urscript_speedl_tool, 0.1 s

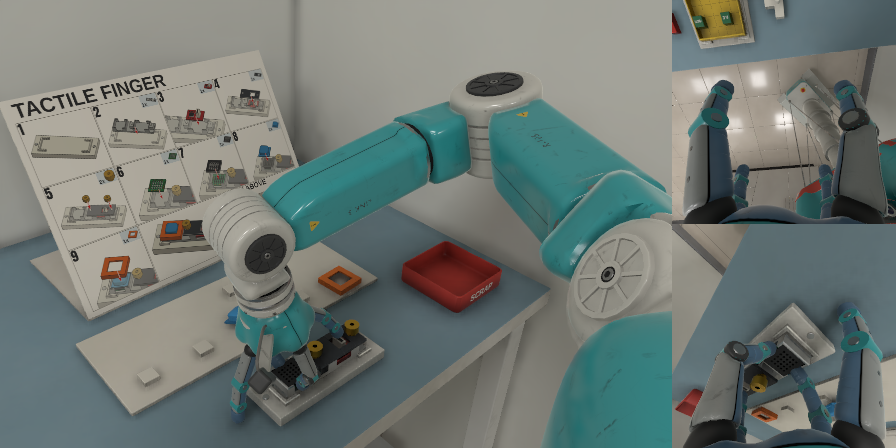R -33 504 511, 17 97 17, -69 -1 73, 27, tips 0 -21 123, 76 0 122, 0 20 123, -75 0 121. L -194 276 113, 0 100 0, 14 0 99, 126, tips 0 73 123, 73 0 123, 0 -73 123, -73 0 123. Camera 536, 2 51 86, 100 -4 0

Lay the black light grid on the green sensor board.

speedl(in_tool([0.000, 0.000, 0.000, 0.00, 0.00, 0.00]), a=5) # right
rq_move(205) # right
set_thumb([0.000, -0.041, 0.010]) # right
set_index([0.000, 0.000, 0.000]) # right
set_middle([0.000, 0.050, 0.009]) # right
set_ring([0.000, 0.000, 0.000]) # right
speedl(in_tool([0.000, 0.000, 0.000, 0.00, 0.00, 0.00]), a=5) # left
rq_move(0) # left
set_thumb([0.000, 0.000, 0.000]) # left
set_index([0.000, 0.000, 0.000]) # left
set_middle([0.000, 0.000, 0.000]) # left
set_ring([0.000, 0.000, 0.000]) # left
